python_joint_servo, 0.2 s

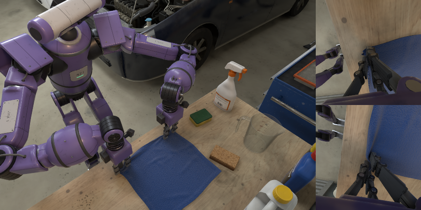R joints 85 53 -52 111 -104 100 -21, 527 -75 21, 0 0 -100, 100 6 0, 0. L joints 72 67 -40 116 78 -99 -26, 517 187 22, 0 0 -100, 100 6 0, 5. Torso joints 428. Camera 952 -231 831, -53 44 -72, 63 77 0
right.servo_j([1.475, 0.929, -0.904, 1.941, -1.807, 1.746, -0.374])
right.gripper.move(0.000)
left.servo_j([1.259, 1.161, -0.703, 2.020, 1.370, -1.734, -0.460])
left.gripper.move(0.005)
torso.move(0.428)

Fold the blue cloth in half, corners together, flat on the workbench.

right.servo_j([1.486, 0.933, -0.902, 1.949, -1.814, 1.751, -0.368])
left.servo_j([1.264, 1.168, -0.697, 2.030, 1.358, -1.731, -0.456])
left.gripper.move(0.007)
